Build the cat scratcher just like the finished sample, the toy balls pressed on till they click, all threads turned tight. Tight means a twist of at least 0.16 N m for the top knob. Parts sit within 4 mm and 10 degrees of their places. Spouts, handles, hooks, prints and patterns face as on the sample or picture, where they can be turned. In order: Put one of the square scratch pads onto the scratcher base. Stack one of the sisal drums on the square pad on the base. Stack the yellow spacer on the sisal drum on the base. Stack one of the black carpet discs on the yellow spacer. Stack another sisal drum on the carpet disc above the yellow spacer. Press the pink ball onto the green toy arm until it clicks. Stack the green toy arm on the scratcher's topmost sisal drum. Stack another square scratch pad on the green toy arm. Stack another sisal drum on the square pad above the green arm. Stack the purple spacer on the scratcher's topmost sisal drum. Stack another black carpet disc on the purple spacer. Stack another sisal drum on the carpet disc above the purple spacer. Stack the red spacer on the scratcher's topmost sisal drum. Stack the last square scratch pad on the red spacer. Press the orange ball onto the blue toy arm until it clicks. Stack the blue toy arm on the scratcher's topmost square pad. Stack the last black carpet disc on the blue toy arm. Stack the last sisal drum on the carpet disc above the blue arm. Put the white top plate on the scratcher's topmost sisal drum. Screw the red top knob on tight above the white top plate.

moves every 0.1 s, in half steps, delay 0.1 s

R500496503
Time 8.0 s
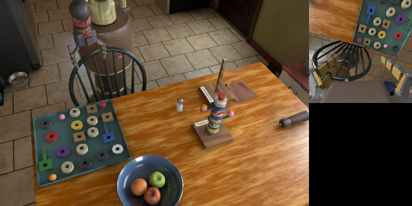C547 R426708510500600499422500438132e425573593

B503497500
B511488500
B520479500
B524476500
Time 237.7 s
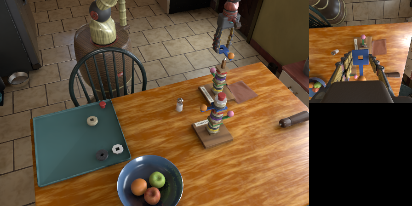C547 R591699534500600499595500533055e496623582

R512512495
R522524490500500497500
R528532487501500496500
R521536492
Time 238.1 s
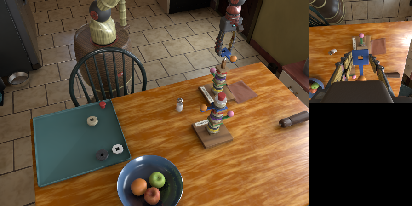C547 R595704532501600499595499533055e499627580

R510534495
R500530500
R496526502
R496526502
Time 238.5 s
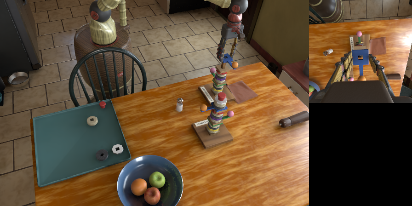C547 R598712531502600500595498533055e502632578

R497528500
R499542501
R499552501
R499542501
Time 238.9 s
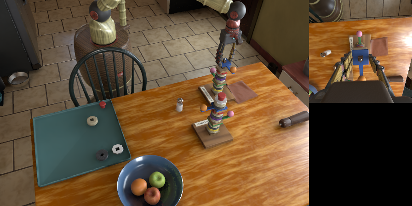C547 R598720531502600500595498533055e503633578

R499526501499500499515
R499508501
R497500503
hold
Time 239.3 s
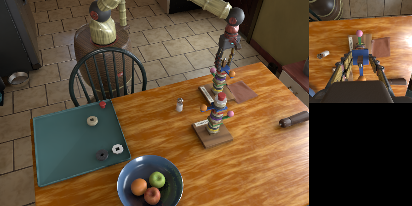C547 R598726531502600499595499533056e503635578

hold
R497494500
hold
hold
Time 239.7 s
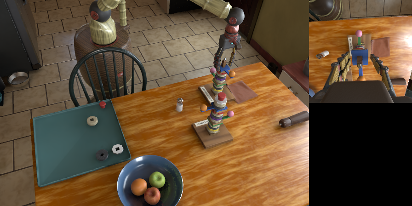C547 R598726531502600499595498533070e503635578

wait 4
R493496499
hold
R493496499
hold
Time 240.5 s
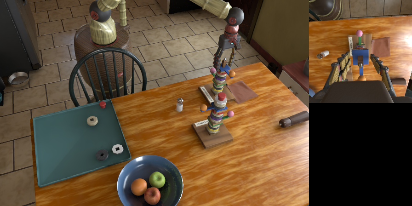C547 R598726531502600499595498533070e503635578

hold
R500488492
R506476478
R512460457
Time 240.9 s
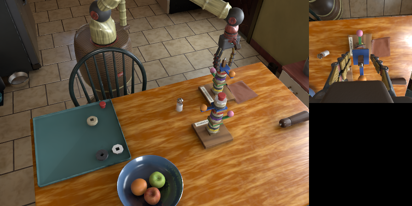C547 R597725530502600499595498533070e503635577

R512450438
R488448430
R457452429501502499500
R426456436501506499500
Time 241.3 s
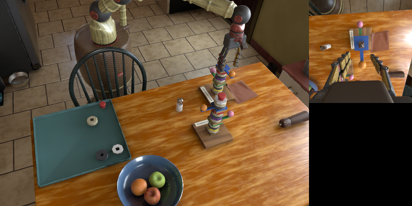C547 R598715516502600499595498532070e503640569

R408466444500508500500
R402474447501512501500
R405478447501516501500
R405482447503518503500
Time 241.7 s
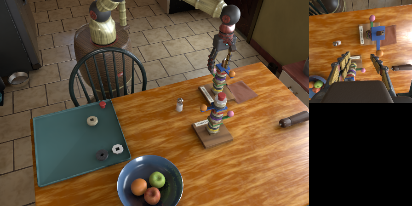C547 R579709503502600501597498525070e491629565

R404484448503520503500
R402488447503522503500
R404492446503522500500
R404496446503522500500
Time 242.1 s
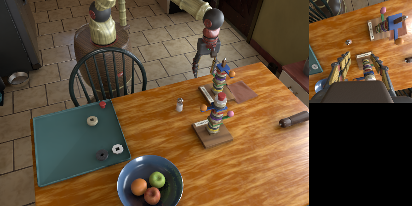C547 R558706491502600503600498509070e480623561

R402500447503522503500
R402504447503522503500
R404510446504522501500
R404514446504522501500
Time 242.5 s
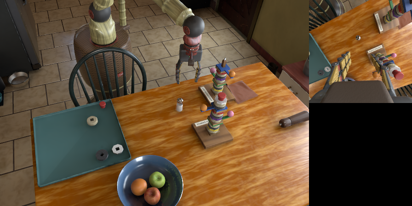C547 R540707480502600505600498495070e472621558

R405518447503522500500
R407522448503522500500
R407524448501522501500
R408532450501524501500
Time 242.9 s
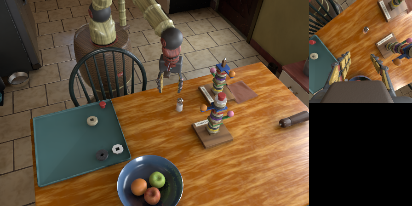C547 R517713467504600508597498476070e461622550

R410536451503524500500
R411540452503522500500
R414542452503520500500
R417546455503522500500
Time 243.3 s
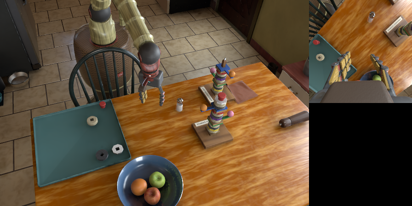C547 R498721456506599510591499459070e453626542

R418550453503522500500
R420554455503522500500
R421556456503520500500
R424558459500520500500
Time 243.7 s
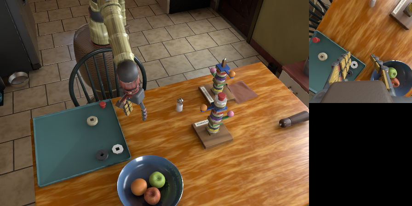C547 R480733445508599512583500445070e445635532

R426562460500520500500
R427562461501520499500
R426564460501520499500
R424562459500518500500
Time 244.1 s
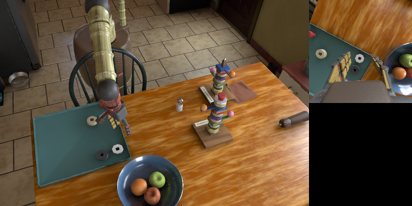C547 R463748435511599513574500433070e437646524

R424558459500514500500
R429550460499508499500
R434540465499504499500
R451526474
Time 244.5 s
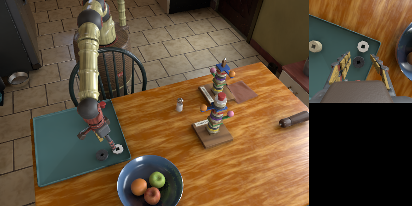C547 R447761425513598513568500426070e428660516

R471514485499502501500
R488504495
R499496501
hold
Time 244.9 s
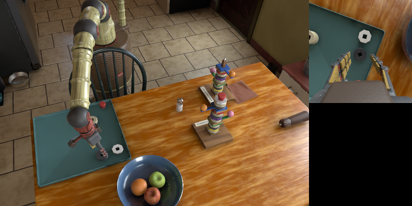C547 R441764422513598512567500426070e426664514

hold
hold
hold
R502496504
R503496506
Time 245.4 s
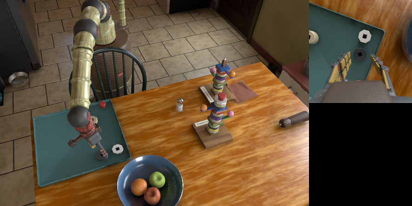C547 R441764422513598512567500426070e427664514

R503496506
hold
hold
R497506506
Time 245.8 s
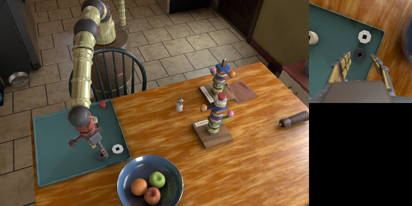C547 R442764422513598512567500426070e427663515

R496520507
R497532506
R497538503499500499460
R499534504499500501460
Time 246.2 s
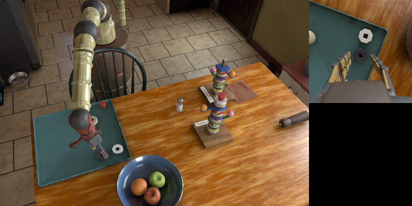C547 R441770423513598512567500426070e427665514

R499524504499500501460
R502510504
R500500503500500500460
R500494503500500500460
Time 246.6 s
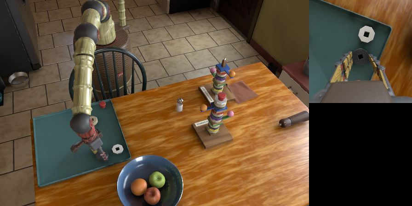C547 R441775423513599512567500426058e427669513

R500496503499500499490
R500496503499500499490
R499496504500500500490
R502496504
